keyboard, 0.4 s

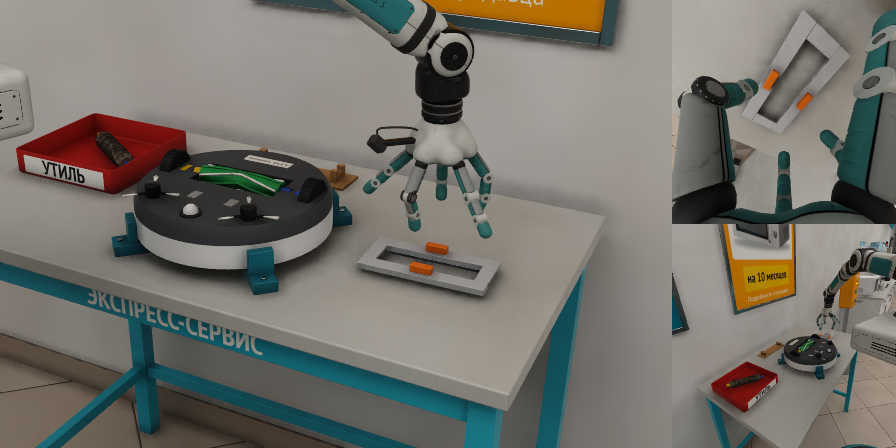R 167 606 1290, 5 100 2, 69 -5 72, 101, tips 0 -59 147, 113 -37 129, 35 47 147, -34 48 147, -111 -36 131. Base. Camera 1561, 1 44 90, 100 -1 0

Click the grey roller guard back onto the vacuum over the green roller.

> d3 f16 s1 k1 j3
